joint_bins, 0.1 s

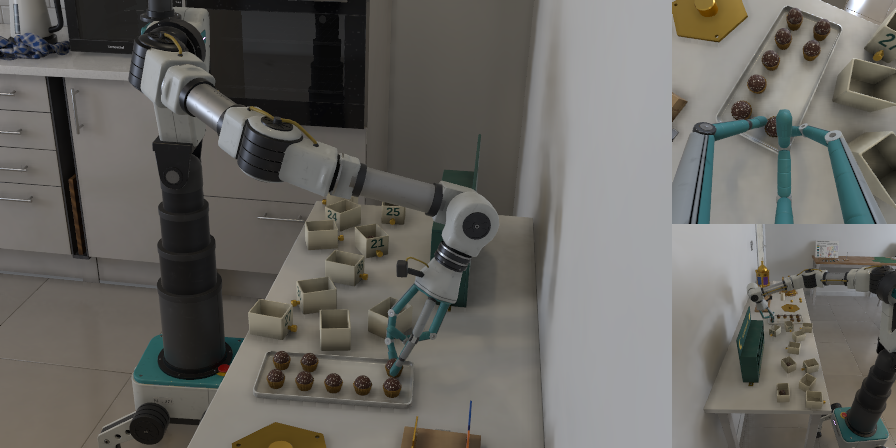R joints 77 48 -91 54 82 -99 -78, 540 -585 19, -40 -17 -90, 5 98 -21, 41, tips 0 -36 199, 2 2 198, 37 -21 137. Torso joints 356. Base. Camera 552 -1852 879, -9 90 -42, 100 10 0

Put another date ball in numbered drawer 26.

130 130 129 133 128 125 130 57 128 128 128 128 128 128 128 128 128 128 128 128 128
